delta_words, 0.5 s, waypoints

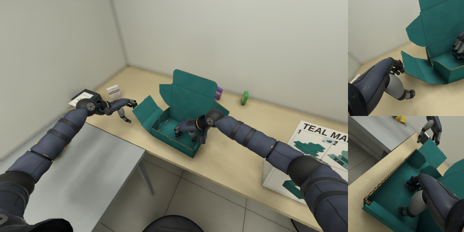R 57 627 398, 0 100 1, -92 -1 40, 59, tips 11 9 123, 20 83 125, 4 82 125, -13 83 121, -27 85 109. L -210 556 496, 39 92 6, -44 24 -87, 62, tips 15 -9 125, 20 -85 125, 4 -86 125, -12 -87 122, -27 -87 110. Base. Head 6 49. Camera 644, 0 75 66, 100 0 0

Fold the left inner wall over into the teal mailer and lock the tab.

R right 4 down 23 near 5 tipnear 1 close 3t504503501i501499501m500500501r500500500l500500500 L right 69 up 33 near 33 tipaway 8 cw 20 open 1t500501500i501499501m500500500r500500500l500499500 B500500500 E499499
